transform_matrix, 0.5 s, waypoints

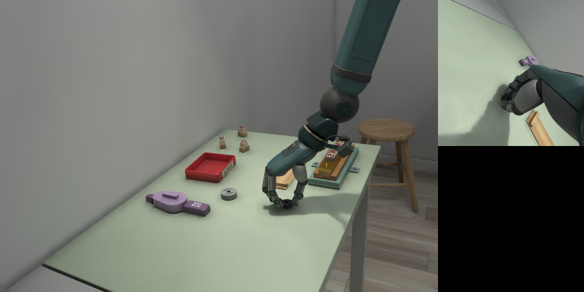R 545 -195 20, 0 0 -100, 92 -40 0, 17, tips 15 29 124, 21 60 125, 3 61 125. Base. Camera 917 450 473, -31 -87 -39, -92 37 -10
matrix: 0.398 0.917 0.001 0.545 0.917 -0.398 -0.002 -0.195 -0.001 0.002 -1.000 0.020; gripper: 0.017; thumb: 0.015 0.029 0.124; index: 0.021 0.060 0.125; middle: 0.003 0.061 0.125
base: 0.000 0.000 0.000

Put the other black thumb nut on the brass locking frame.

matrix: 0.446 0.895 0.004 0.516 0.895 -0.446 -0.004 -0.210 -0.002 0.005 -1.000 0.089; gripper: 0.002; thumb: 0.015 0.042 0.121; index: 0.021 0.052 0.122; middle: 0.004 0.055 0.123
